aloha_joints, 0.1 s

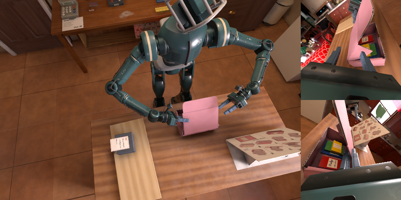R joints 46 53 -63 105 130 -31 -119, 472 -71 1014, 25 93 -26, 69 2 72, 7. L joints 52 68 -63 110 127 -36 -106, 467 158 1042, 31 -86 -40, -75 3 -66, 60. Torso joints 449. Base. Camera 701 -328 1984, -39 7 -92, 21 98 -2
[0.903, 1.193, -1.096, 1.928, 2.222, -0.625, -1.855, 0.54, 0.804, 0.932, -1.096, 1.827, 2.265, -0.544, -2.083, 0.07, 0.449, 0.000, 0.000, 0.000]

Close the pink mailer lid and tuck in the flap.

[1.199, 1.153, -1.232, 1.939, 1.872, -0.797, -1.314, 0.60, 0.806, 0.931, -1.098, 1.826, 2.263, -0.545, -2.080, 0.06, 0.449, 0.000, 0.000, 0.000]
